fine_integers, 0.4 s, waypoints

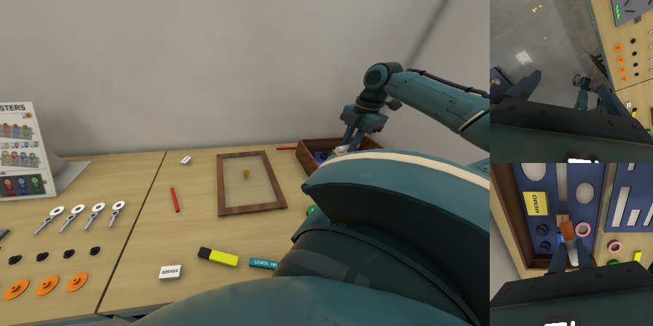R 169 -635 132, 0 0 -100, -90 43 0, 20. L 424 446 286, 0 0 -100, 22 -98 0, 110. Base. Head -45 39. Camera 90 -60 434, 55 -55 -64, -71 -71 0
16944,-63463,13231,-16748,26506,19,1991,42448,44569,28621,-31223,-3425,60,11000,0,0,0,-7857,6887

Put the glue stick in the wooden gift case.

12071,-72738,8154,-13748,28211,-83,1300,42464,44546,28650,-31212,-3397,66,11000,-10,-5,0,-7852,6886
